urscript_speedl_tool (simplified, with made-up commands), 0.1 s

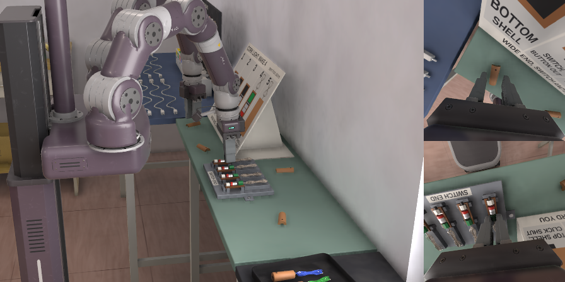R 54 683 1644, 6 100 1, -19 0 98, 12. L -64 690 2028, 1 100 0, 59 0 -81, 34. Base. Camera 722, 0 36 93, 100 0 0

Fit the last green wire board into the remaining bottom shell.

right: speedl(in_tool([-0.004, 0.001, -0.013, 0.01, 0.03, 0.00]), a=5)
right: rq_move(183)
left: speedl(in_tool([0.003, 0.003, 0.045, 0.00, 0.00, 0.00]), a=5)
left: rq_move(162)
set_base([0.000, 0.000, 0.00])
